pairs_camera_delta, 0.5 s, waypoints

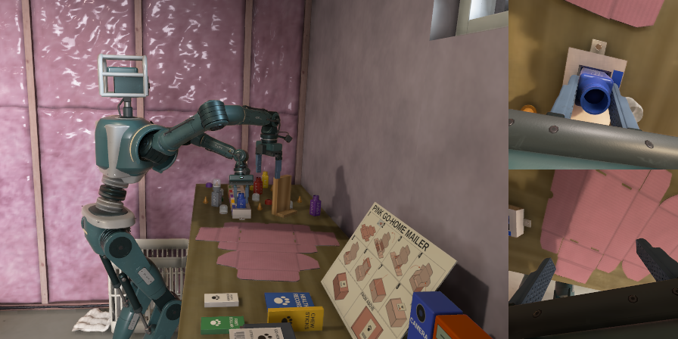R 53 12 1607, -3 98 21, 59 19 -79, 110. L -60 145 1889, 1 100 -6, -99 0 -11, 39. Base. Camera 1424, 4 -98 -21

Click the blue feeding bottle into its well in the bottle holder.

R: position x=+2 y=+1 z=+1 rotation rx=-0.1 ry=+0.0 rz=+0.1 | L: position x=-1 y=+6 z=+1 rotation rx=+0.5 ry=+0.0 rz=+0.6 grip=-8
